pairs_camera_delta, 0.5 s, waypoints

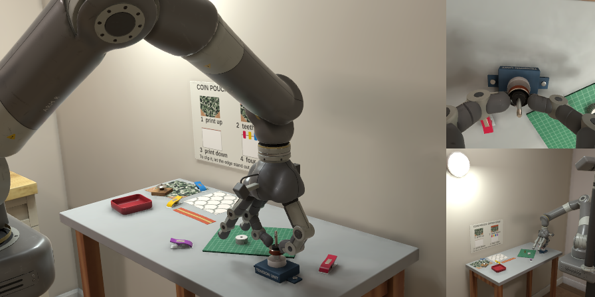R 100 188 1020, 4 97 25, -67 -16 73, 21, tips 0 -25 158, 30 114 166, 0 19 160, -30 113 166. Base. Camera 476, -6 -97 -23

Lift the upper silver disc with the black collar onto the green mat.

position x=+0 y=-6 z=-1 rotation rx=+0.0 ry=+0.0 rz=-0.1 grip=-15 thumb thumb_x=+0 thumb_y=+2 thumb_z=-1 index index_x=+0 index_y=-13 index_z=+8 middle middle_x=+0 middle_y=-4 middle_z=-2 ring ring_x=+0 ring_y=-12 ring_z=+7 | base forward=+0 left=+0 turn_left=+0.0
